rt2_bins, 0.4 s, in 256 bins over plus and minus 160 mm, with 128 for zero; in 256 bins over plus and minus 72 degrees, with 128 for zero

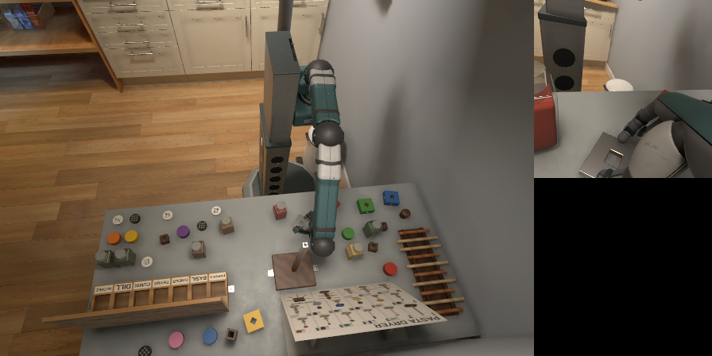R -45 -477 19, -35 28 -89, 63 77 0, 25, tips 17 19 124, 16 74 125, 6 45 64. Base. Camera -280 -893 1115, 9 50 -86, 99 -12 3

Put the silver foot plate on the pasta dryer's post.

0 128 128 164 125 134 122 229 128 128 128 128 128 128 128 128 128 128 128 128
